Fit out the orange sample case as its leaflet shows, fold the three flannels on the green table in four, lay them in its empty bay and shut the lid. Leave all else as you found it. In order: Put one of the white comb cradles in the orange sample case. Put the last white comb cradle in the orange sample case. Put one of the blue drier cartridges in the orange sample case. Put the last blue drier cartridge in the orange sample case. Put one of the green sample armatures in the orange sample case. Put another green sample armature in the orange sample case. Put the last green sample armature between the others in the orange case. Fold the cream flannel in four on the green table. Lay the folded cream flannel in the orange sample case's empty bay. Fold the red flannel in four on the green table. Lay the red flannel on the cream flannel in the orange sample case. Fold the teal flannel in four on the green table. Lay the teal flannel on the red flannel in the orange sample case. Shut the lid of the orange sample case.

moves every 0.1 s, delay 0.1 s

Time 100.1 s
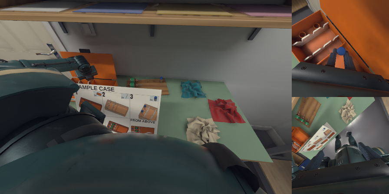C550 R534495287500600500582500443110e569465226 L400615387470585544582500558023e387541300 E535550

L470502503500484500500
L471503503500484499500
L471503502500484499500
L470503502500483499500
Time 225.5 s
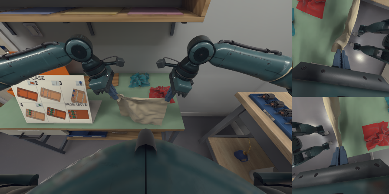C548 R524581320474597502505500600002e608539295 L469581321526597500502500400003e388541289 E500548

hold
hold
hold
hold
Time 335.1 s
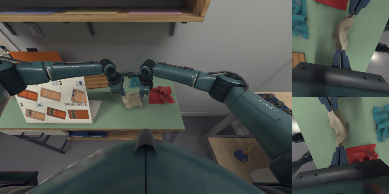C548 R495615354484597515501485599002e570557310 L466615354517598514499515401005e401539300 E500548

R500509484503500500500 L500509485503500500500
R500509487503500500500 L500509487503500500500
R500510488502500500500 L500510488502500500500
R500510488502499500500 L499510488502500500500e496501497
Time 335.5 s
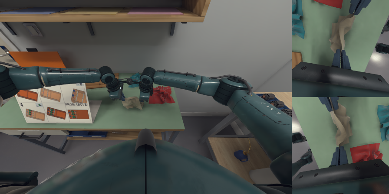C548 R495618348484597519502481598002e573559309 L466618349517597519499519402005e399540299 E500548

R500509488502500500500 L499510488502500500500e496501497
R500509488503500500500 L500509488503500500500e496501497
R500511488503500500500 L500510488503500500500e495504496
R500511488502500500500 L500511489
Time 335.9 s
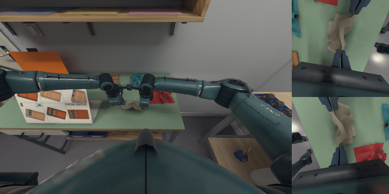C548 R495622343484596522501478597002e575561308 L466622344517596522499522402005e397541297 E500548

R500512488502500500500 L500512489502500500500
R500512488503500500500 L500512488503500500500
R500512488 L500512488503500500500
R500512488502500500500 L500512488502500500500
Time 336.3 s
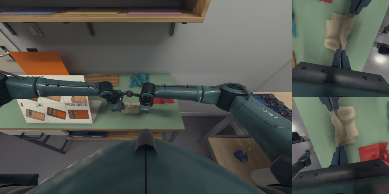C548 R495628338484595526501474596002e576565306 L466628338517595525499526403005e395545295 E500548

R500512489502500500500 L500512489502500500500
R500511489502500500500 L500511489502500500500
R500510489502500500500 L499510490502500500500
R500510490502500500500 L500510490502500500500
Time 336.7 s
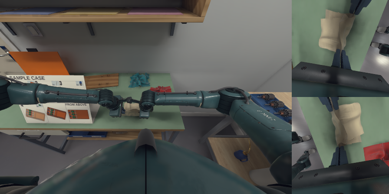C548 R495633333483594529501471596002e577568304 L466633333517594528499529404005e394548294 E500548

R500510490 L500510490
R500510489502500500500 L500511489502500500500
R500510489 L500510489502500500500
R499510489502500500500 L500510489502500500500
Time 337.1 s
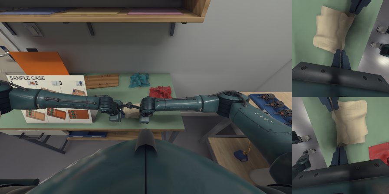C548 R495637328483594531501469595002e577571303 L466637329517594531499531405005e393551293 E500548

R499510490503500500500 L500510490502500500500
R500509490 L499510490503500500500
R500506493 L499506493
hold
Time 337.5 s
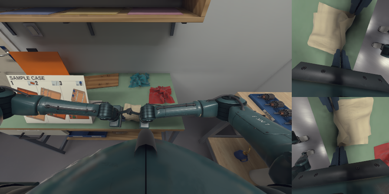C548 R495640325483593534501466594002e577574302 L466640325517593533499534406005e392554291 E500548

hold
hold
R500501498496500500500 L500501499495500500500
R500503496491500500500e499495503 L500502496490500500500
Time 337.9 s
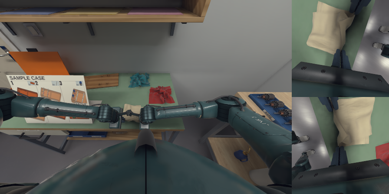C548 R495641324484593532501468595002e577574302 L466641324517593532499532405005e392554291 E500548

R500503495488500500500 L501503495488500500500
R500503495488500500500 L500503495487500500500e507492508
R500503494489500500500 L500502494488500500500e508493508
R500502494490500500500 L500502492489500500500e504494505
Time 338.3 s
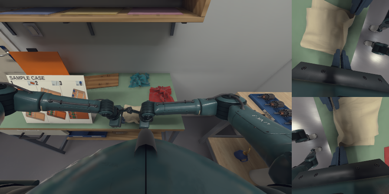C548 R495642322484597516502484599002e576572303 L466642322517597515499516401006e395551294 E500548

R500501493490499500500 L500502491490500500500
R500501493491500500500 L500502492491500500490
R500500495494500500500 L500501495494500500500
R500500498
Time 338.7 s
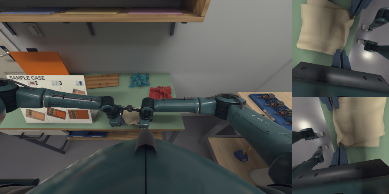C548 R495643319483599504501496600002e576573303 L466642320517598505499505400005e396550295 E500548

hold
hold
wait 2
R500499500499500500510 L500502498498501501510
R500499500498500500520 L500501499497501501518
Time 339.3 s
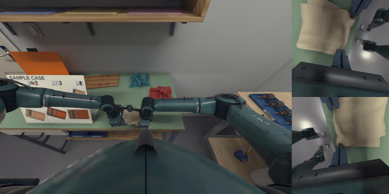C548 R495643319483599503501497600008e576573303 L466642319517599503499503400008e396550295 E500548

R500498500497500500500 L500499501497500500500
R500497500497500500510 L500497501498500500510
R502492501 L499495501499500500500
R505487502500500500506 L498492502500500500506
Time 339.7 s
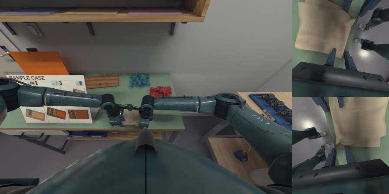C548 R495642319483599500501500600027e575572303 L466641320517599500499500400027e396550296 E500548

R507484502 L497490502
R506485504 L497490501
R502488515 L497492501
R499492526 L496494501500500500504
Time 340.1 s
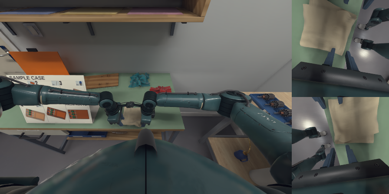C548 R497635321483599501501500600033e578569304 L465637320517599500499500400033e395548295 E500548

R497494532 L496495501
R497494532 L496494500
R497493532 L496494500
R497494530 L496495500
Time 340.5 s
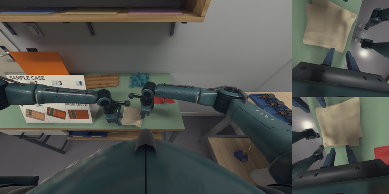C548 R496633334484599500501500600033e574567306 L463635320517599500499500400037e393546294 E500548

R498496520 L497497500
L499499500500500500503
L500500500
hold
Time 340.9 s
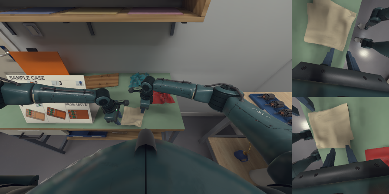C548 R495631340484599500501500600033e571566307 L462634320517599500499500400040e392546293 E500548

hold
hold
R495506502
R490512504e488502501
R488515504
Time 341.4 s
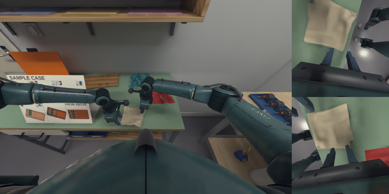C548 R493634341483599500501500600033e568566307 L462634320517599500499500400040e392546293 E500548

R488513505
R488514504
R489513504
R493510503
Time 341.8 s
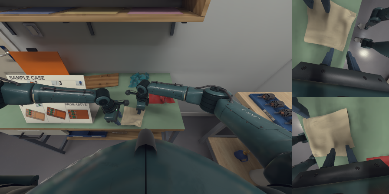C548 R489639343484599500501500600033e561568307 L462634320517599500499500400040e392545293 E500548

R497506501
R499505500
R499504500
R499504501
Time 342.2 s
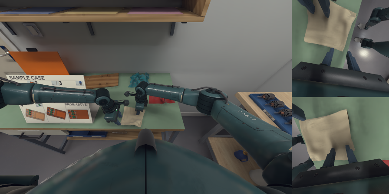C548 R488641343484599500501500600033e560569306 L462634320517599500499500400040e392545293 E500548

R499504501
R501503500
R502502499
R503501498499500500500
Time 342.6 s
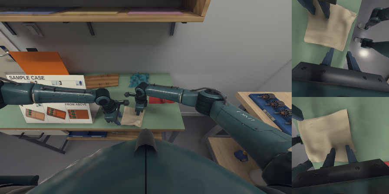C548 R488643343484599501501500600033e560570306 L462634320517599500499500400040e392546293 E500548

R504501498
R505500498
R505500498
R505501497
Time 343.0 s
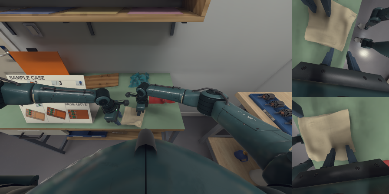C548 R490643342484599500501500600033e562570306 L462634320517599500499500400040e392546293 E500548

R505501498
R505501498
R505501498
R505501497
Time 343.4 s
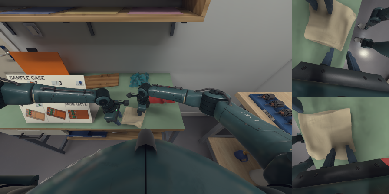C548 R491643341483599500501500600033e563570306 L462634320517599500499500400040e392546293 E500548

R505501498
R504501498
R504500498
R505501497
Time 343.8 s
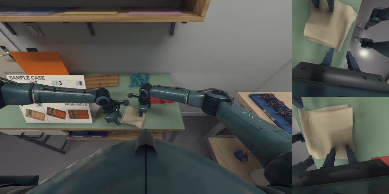C548 R493643340484599500501500600033e566570305 L462634320517599500499500400040e392546293 E500548

R505500497
R503497498
R501493498500500500503
R499489498
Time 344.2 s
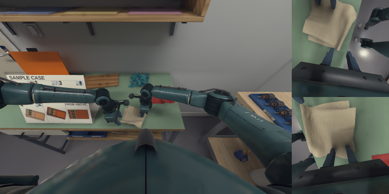C548 R495642339484599500501501600036e568570305 L462634320517599500499500400040e392546293 E500548

R500489498
R500489499
R501490497
R500490489
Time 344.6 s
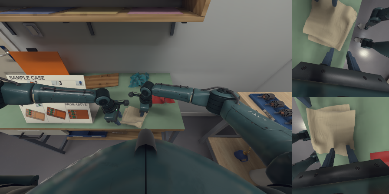C548 R495637338484599500501500600036e570568306 L462634320517599500499500400040e392546293 E500548

R499492480500500500505e509495500
R499492475
R500492475500500500504
R499492475
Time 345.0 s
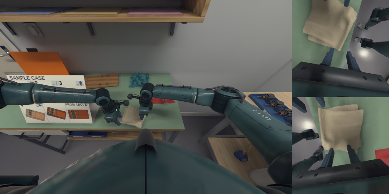C548 R494634331483599500501500600044e572567306 L462634320517599500499500400040e392546293 E500548

R499493476
R500496485
R500498494
hold
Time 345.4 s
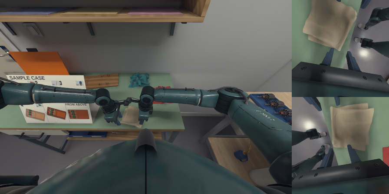C548 R494632323483599500501500600044e575567305 L462634320517599500499500400040e392546293 E500548

hold
R517492498500499498500 L501499500500500501500
R535484495500499497500 L502497500501501502497
R546480494500500497500 L504496500502502503500
R545481493499500497497 L504496500502502503500
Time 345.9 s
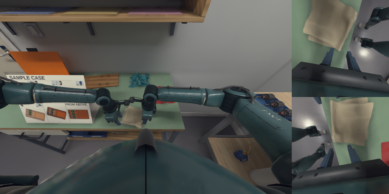C548 R503627322486599500500500600044e586564303 L463633320515599501498501400037e393545294 E500548

R543481494500500496500e535482490 L503497500502501503500
R544481494500500496500e534481488 L503497500502501503500e507495505
R546485492499501496500 L505499500501502503500
R546491491 L508501501501502502500
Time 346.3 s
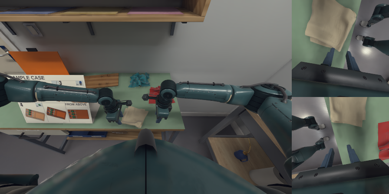C548 R522619319490600500501500600041e601556298 L464632320511599503496504400037e396543296 E500548

R546494491500502498500 L509503500501501502500
R546494490500502498500 L509503500501501502500
R545493490500502498500 L510502500501502502500
R545493490499501498500 L510502500501502502500
